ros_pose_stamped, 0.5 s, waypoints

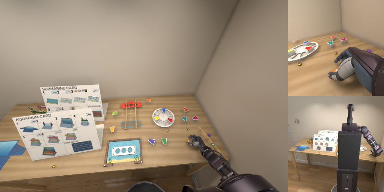R 354 -387 26, 53 51 -67, 70 -72 1, 21, tips 13 16 105, 13 63 105, 6 37 62, -9 34 55, -18 33 53. Base. Camera 128 -20 764, 68 -14 -71, -21 -98 0
pose: {position: {x: 0.3537, y: -0.3873, z: 0.0257}, orientation: {x: -0.846, y: -0.346, z: -0.377, w: 0.148}}
gripper: {position: 0.0214}
thumb: {thumb_x: 0.0126, thumb_y: 0.0158, thumb_z: 0.1046}
index: {index_x: 0.0126, index_y: 0.0627, index_z: 0.1053}
middle: {middle_x: 0.0057, middle_y: 0.0369, middle_z: 0.0624}
ring: {ring_x: -0.0087, ring_y: 0.0343, ring_z: 0.0554}
little: {little_x: -0.0178, little_y: 0.0331, little_z: 0.0530}
base: {forward: 0.0000, left: 0.0000, turn_left: 0.000}

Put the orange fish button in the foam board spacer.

pose: {position: {x: 0.3418, y: -0.3865, z: 0.0331}, orientation: {x: -0.875, y: -0.464, z: -0.126, w: 0.048}}
thumb: {thumb_x: 0.0128, thumb_y: 0.0152, thumb_z: 0.1046}
index: {index_x: 0.0126, index_y: 0.0634, index_z: 0.1053}
middle: {middle_x: 0.0057, middle_y: 0.0369, middle_z: 0.0626}
ring: {ring_x: -0.0088, ring_y: 0.0341, ring_z: 0.0552}
little: {little_x: -0.0179, little_y: 0.0331, little_z: 0.0508}
